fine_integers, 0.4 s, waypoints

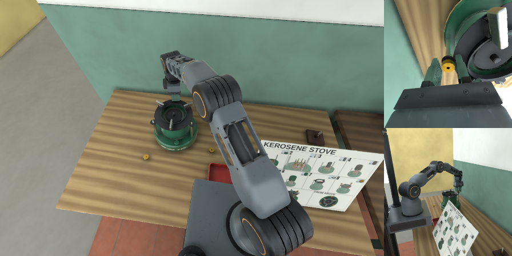R 559 345 191, 0 -1 -100, -98 -22 0, 32. Base. Head 9 58. Camera 7 178 820, 52 8 -85, 16 -99 0
55892,34533,19117,24466,-19605,29,3204,0,0,0,1601,10190

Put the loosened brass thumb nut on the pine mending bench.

55878,34530,19113,24436,-19628,18,4,4,0,2,1605,10185
